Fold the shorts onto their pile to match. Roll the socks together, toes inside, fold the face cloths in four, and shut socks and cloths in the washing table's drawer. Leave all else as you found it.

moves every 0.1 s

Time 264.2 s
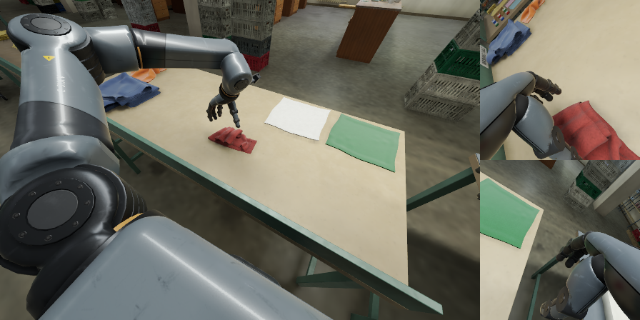C552 R640576295500600500573500568070t517504623i527590625m506590624r484590621e619523189 L489603381512599490573484434096t516513622i529394623m506393625r482393621e427527328 E528552

L495499504
L498500502
hold
hold
hold
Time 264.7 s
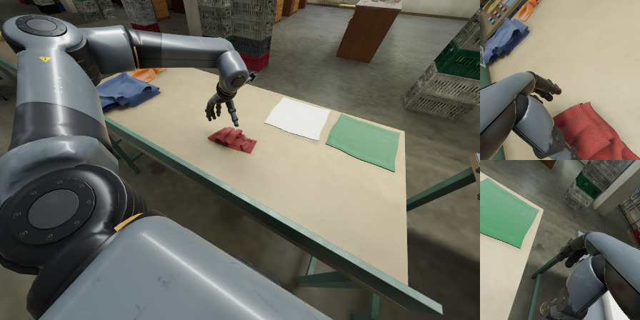C552 R640576295500600500573500568070t517504623i527590625m506590624r484590621e619523189 L488603382513599489573483434096t516513621i529394623m506393625r482393621e426527327 E528552

hold
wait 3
L502502496502500503500
L503505493505500506500
L504509492507500507500
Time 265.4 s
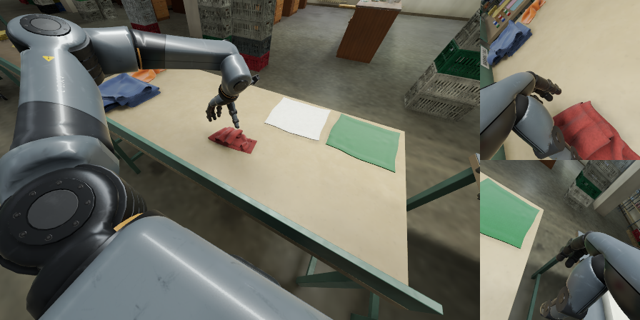C552 R640576295500600500573500568070t517504623i527590625m506590624r484590621e620523189 L489604380509599492573489433096t516513621i529394623m506393625r482393621e427527328 E528552

L504512492508500508500
L503514493508500509500
L502516495508500509500
L501520497506500507500
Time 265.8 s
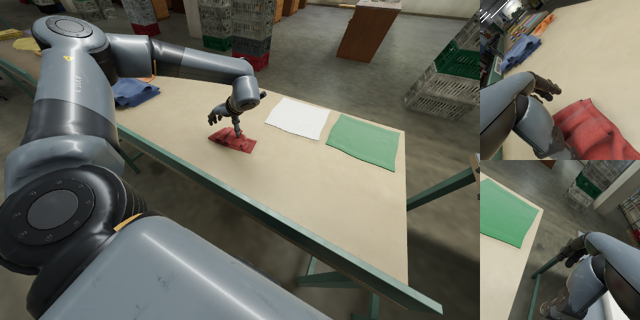C552 R640576295500600500573500568070t517504623i527590625m506590624r484590621e619523189 L490610378496600504574506433096t516513621i529394623m506393625r482393621e433528331 E528552

L501522500504500504500
L497520503500500500500e506506504
L493518505497500496500e497504500
L492513506495500493500
